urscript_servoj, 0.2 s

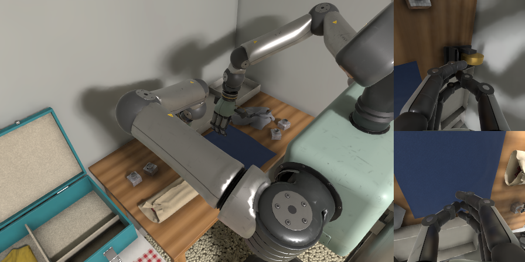R joints 106 37 -121 103 -53 13 63, 530 -144 94, 0 24 -97, -7 97 24, 0, tips 0 -6 144, 23 2 146, 0 8 148, -23 2 146. L joints 102 9 -117 93 -60 -28 -8, 662 11 130, 63 0 -77, 77 -1 63, 0, tips 0 1 144, 23 5 144, 0 -12 150, -23 3 144. Torso joints 703. Base. Camera -5 495 886, 53 -50 -69, -70 -71 -3
servoj([1.8570, 0.6421, -2.1200, 1.8063, -0.9305, 0.2327, 1.0963]) # right
rq_move(255) # right
set_thumb([0.000, -0.006, 0.144]) # right
set_index([0.023, 0.002, 0.146]) # right
set_middle([0.000, 0.008, 0.148]) # right
set_ring([-0.023, 0.002, 0.146]) # right
servoj([1.7876, 0.1624, -2.0337, 1.6283, -1.0475, -0.4969, -0.1356]) # left
rq_move(255) # left
set_thumb([0.000, 0.001, 0.144]) # left
set_index([0.023, 0.005, 0.144]) # left
set_middle([0.000, -0.012, 0.150]) # left
set_ring([-0.023, 0.003, 0.144]) # left
set_torso([0.703])
set_base([0.000, 0.000, 0.0000])

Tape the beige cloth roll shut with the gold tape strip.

set_thumb([0.000, -0.003, 0.144]) # right
set_middle([0.000, 0.005, 0.146]) # right
servoj([1.7944, 0.1647, -2.0289, 1.6251, -1.0507, -0.4886, -0.1406]) # left
set_thumb([0.000, -0.008, 0.139]) # left
set_middle([0.000, 0.003, 0.144]) # left
set_ring([-0.023, 0.004, 0.144]) # left
set_base([0.000, 0.000, -0.0001])
